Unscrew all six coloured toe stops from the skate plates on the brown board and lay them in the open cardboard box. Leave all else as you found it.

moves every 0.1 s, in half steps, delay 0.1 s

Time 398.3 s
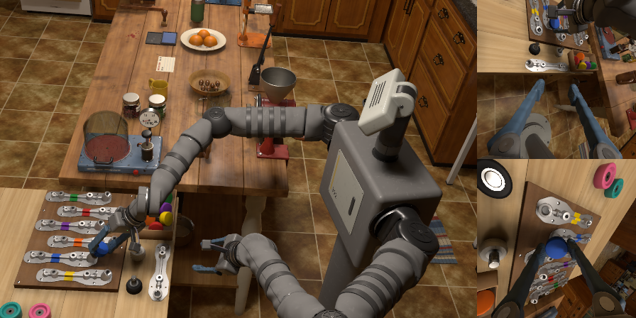C541 R429835523443582500432452445046e510759590 L505809500448570548527460588053e570736396

R498498498584380501500e498476496
R498498500586378502500e498478496
R498498500586376502500e498480498
R498498500586376502500e498480498
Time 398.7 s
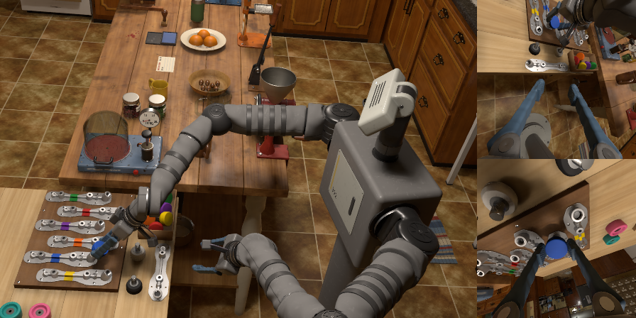C541 R429835523442582500488492401046e510755589 L505809500448570548527460588053e570736396

R498498500586376502500e498480498
R500498500586376502500e498480498
R500498500586376502500e498480496
R500496500586376502500e500480496
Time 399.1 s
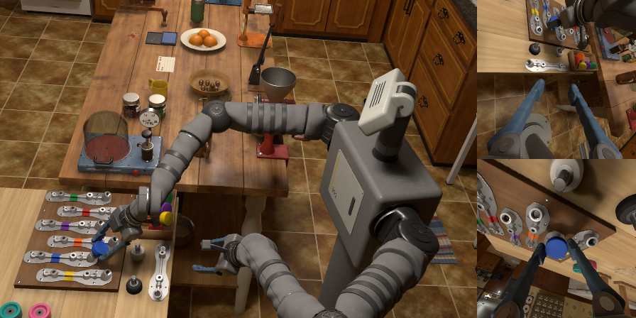C541 R429835523442582499555539426046e510752589 L505809500448570548527460588053e570736396

R500496500586376502500e500482496
R500496500586376502500e500482496
R500496500586376502500
R500494500586378500500
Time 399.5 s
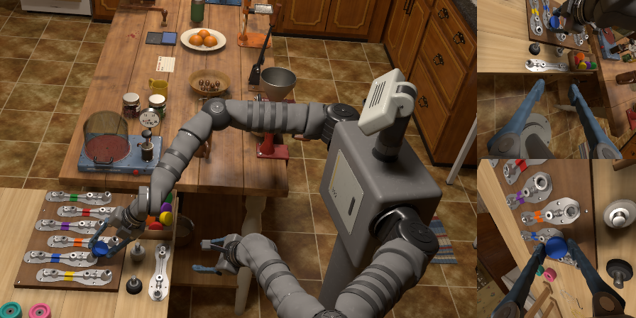C541 R429835523443582499582557505046e509749588 L505809500448570548527460588053e570736396

R500494500586378502500
R500494500586378502500
R500494500586376502500e501482492
R500492500586376502500e501480490
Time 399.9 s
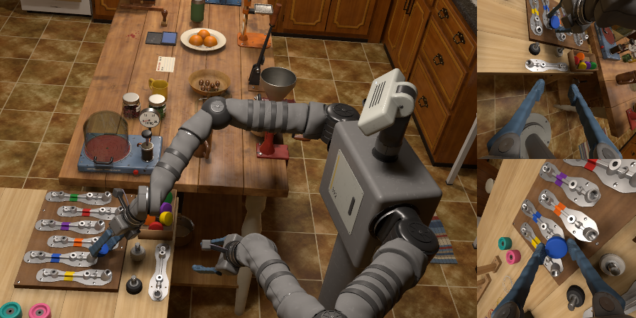C541 R429835523443582499549535580046e509748587 L505809500448570548527460588053e570736396

R500492500586376502500e501480490
R500492500586376502500
R502492500586376502500
R502492500586376502500
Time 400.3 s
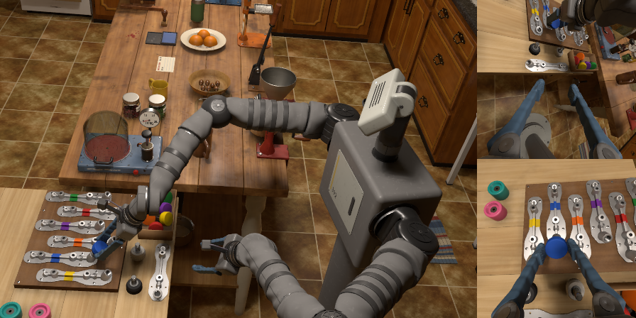C541 R429835523444583499480487597046e509745585 L505809500448570548527460588053e570736396

R502492500586376502500e501484494
R502492498586376502500e501482492
R502492498580384503500e501484494
R502492498558416503500
